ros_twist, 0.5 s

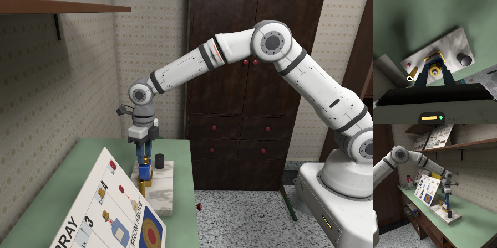R 700 -90 129, 0 0 -100, -41 -91 0, 35. Camera 608 629 573, -5 -91 -41, -100 4 4

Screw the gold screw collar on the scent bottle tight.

twist: {linear: {x: -0.001, y: 0.001, z: 0.000}, angular: {x: 0.00, y: 0.00, z: 0.01}}
gripper: {position: 0.000}
